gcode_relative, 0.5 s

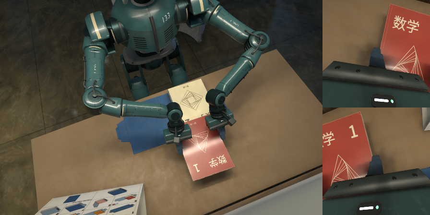R 561 -54 886, 50 -9 -86, -8 -100 5, 0. L 565 147 885, 52 4 -86, 0 -100 -4, 0. Base. Camera 840 -142 1878, -46 7 -89, 32 94 -9

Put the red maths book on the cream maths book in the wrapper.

T1 G91 G1 X-27.6 Y54.3 Z-1.0 A-0.2 B0.0 C1.2 S0.2
T2 G91 G1 X-32.0 Y54.9 Z-0.5 A0.1 B0.2 C1.1 S0.5
